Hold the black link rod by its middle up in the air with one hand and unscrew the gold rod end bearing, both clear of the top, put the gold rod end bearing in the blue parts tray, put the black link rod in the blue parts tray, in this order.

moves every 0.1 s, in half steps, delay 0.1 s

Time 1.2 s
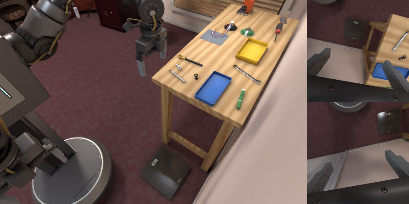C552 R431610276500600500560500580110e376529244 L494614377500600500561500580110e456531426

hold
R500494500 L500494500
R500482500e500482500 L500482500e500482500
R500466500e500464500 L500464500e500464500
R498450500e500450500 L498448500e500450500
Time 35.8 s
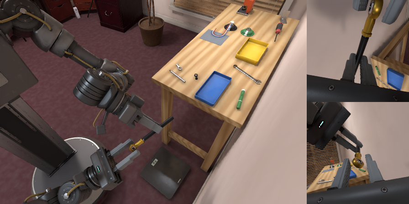C552 R482624304580466549557517419032e381619238 L499618313575562479475556579011e458637382

R500500498609454569500
R498500500609454569500
R498500500607454569500
R500500500607454567500
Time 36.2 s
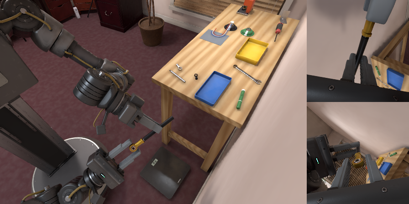C552 R482624304580466549551583475032e375626239 L499618313575562479475556579011e458637382

R500498500609454569500e475532512
R500500502609454569500
R498500500609454567500
R498502500609454567500
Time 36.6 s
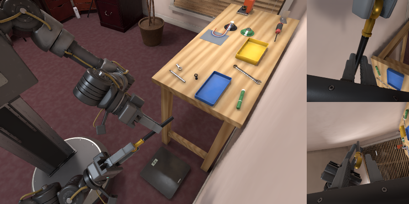C552 R482624304580466549506586550032e370633242 L499618313575562479475556579011e458637382

R498500500609454567500e481528519
R500498500607452567500
R500498500607452567500
R500498500607454569500
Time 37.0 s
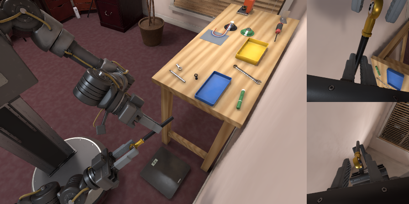C552 R482624304580466550457525587032e367638246 L499618313575562479475556579011e458637382

R500500500607454569500
R500500500607454567500
R500500500609454569500
R500502500607454567500
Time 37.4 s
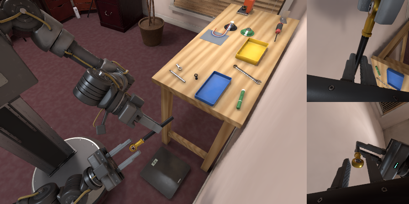C552 R482624304580466550440445558032e363643253 L499618313575562479475556579011e458637382

R500500502609454567500e491518538
R500500500609454567500
R500498502609454569500
R500498500609454569500
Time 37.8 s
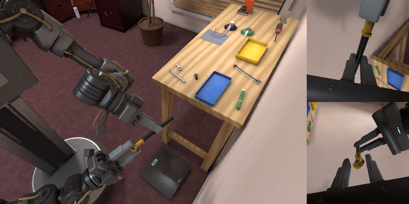C552 R482624304580466549468406486032e362647261 L499618313575562479475556579011e458637382

R498498502609454569500
R498500500587462554500
R500500500549478529500
hold
